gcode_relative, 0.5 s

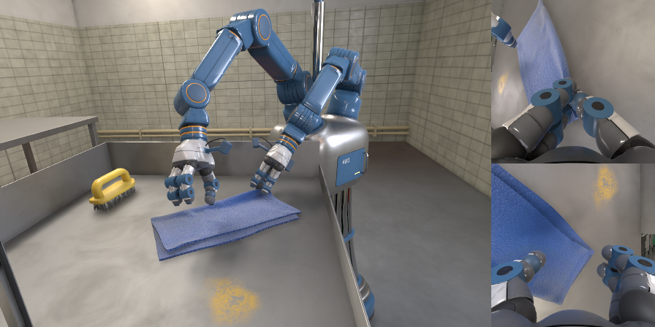R 298 -747 1019, 43 -26 -86, 37 -82 43, 70, tips 0 -47 116, 15 46 117, -15 45 118. L 250 -531 967, -2 -71 -70, -70 51 -50, 0, tips 0 4 116, 17 -5 118, -20 -10 120. Camera 812 -989 1275, -77 56 -32, 60 80 -4

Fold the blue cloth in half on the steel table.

T1 G91 G1 X40.8 Y10.3 Z-14.9 A12.5 B-8.4 C-14.0 S70.5
